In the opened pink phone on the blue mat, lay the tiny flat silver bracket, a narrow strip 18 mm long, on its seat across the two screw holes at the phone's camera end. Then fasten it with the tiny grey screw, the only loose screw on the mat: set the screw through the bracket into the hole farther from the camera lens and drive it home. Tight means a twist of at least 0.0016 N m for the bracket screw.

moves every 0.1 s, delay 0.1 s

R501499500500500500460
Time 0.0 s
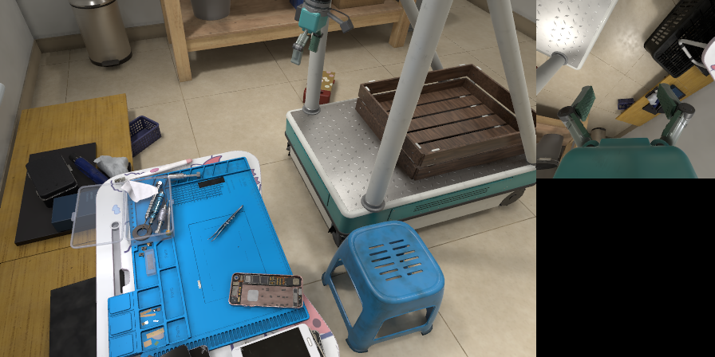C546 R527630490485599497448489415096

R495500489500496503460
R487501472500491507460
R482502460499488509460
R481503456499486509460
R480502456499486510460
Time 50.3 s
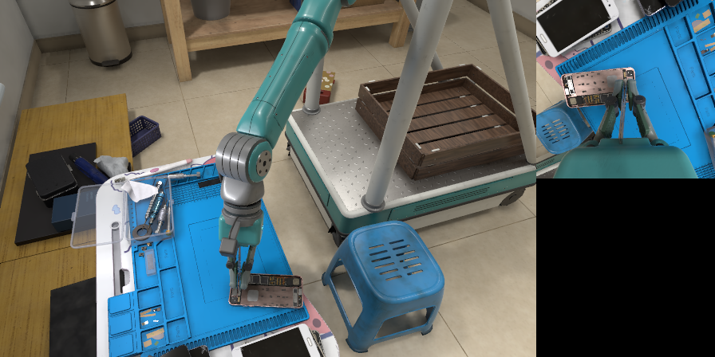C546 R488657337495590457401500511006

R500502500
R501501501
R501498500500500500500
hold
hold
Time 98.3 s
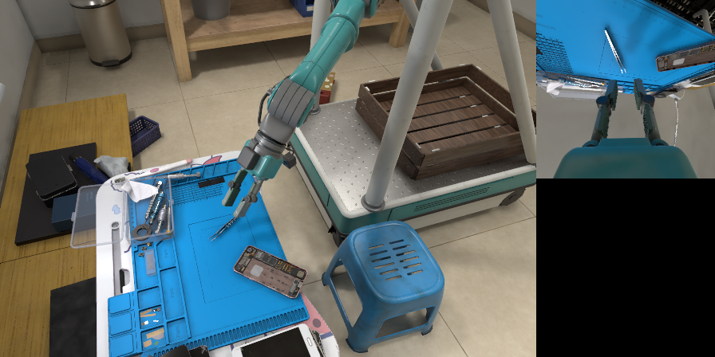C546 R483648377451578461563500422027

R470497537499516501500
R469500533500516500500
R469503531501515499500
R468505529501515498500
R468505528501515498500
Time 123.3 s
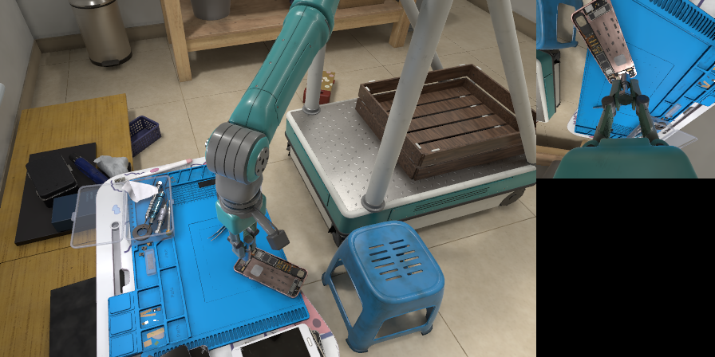C546 R490648349500600500426500433014

R501499501500554500500
R501499501500554499500
R500499501500555499500
R500499501500555500500
R501499502500555500500
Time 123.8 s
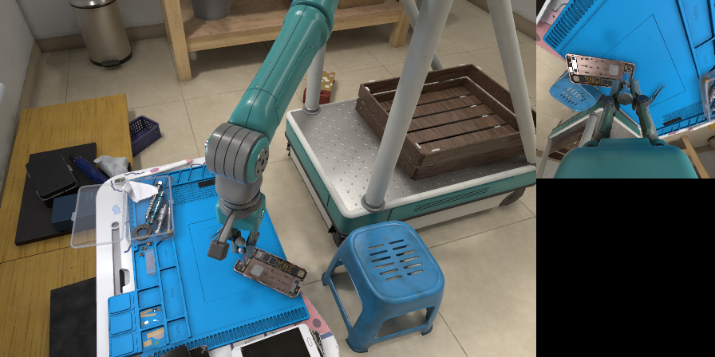C546 R490648349500600500408500539014

R501499502499554500500
R500499502499554500500
R500499501500555500500
R501499501500555499500
R501499501500554500500
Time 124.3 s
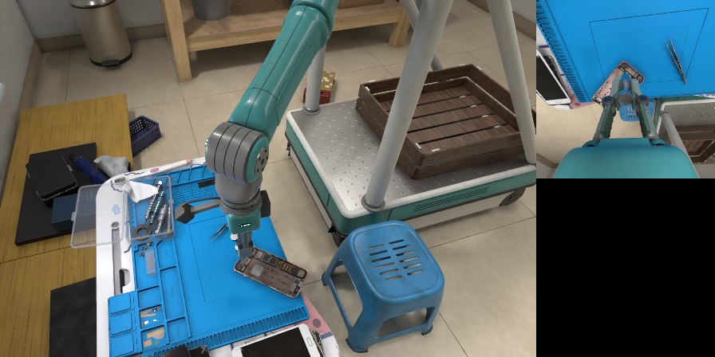C546 R490648350500600500475500597014

R500499502500554500500
R501499502500555500500
R501499502500555500500
R501499501500554500500
R501499501500554500500
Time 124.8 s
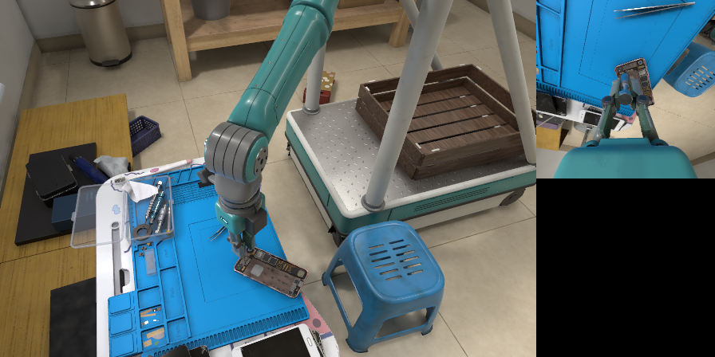C546 R490648350500600500577500563014

R501499501500555501500
R501499501500551501500
R501499501500532500500
hold
hold
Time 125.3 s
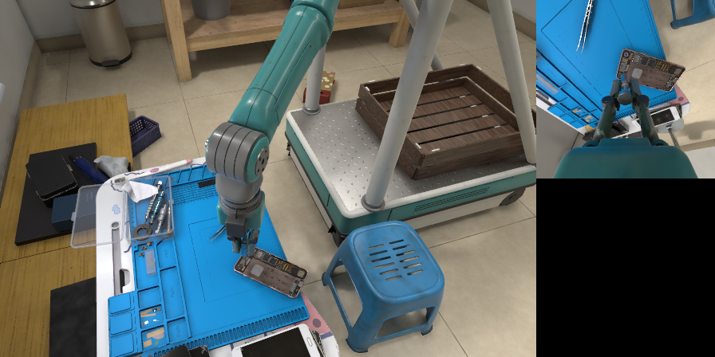C546 R490648350500600500598500480014

hold
R500497501
R500494501500496500500
R500492501500479500500
R500492501499460500500
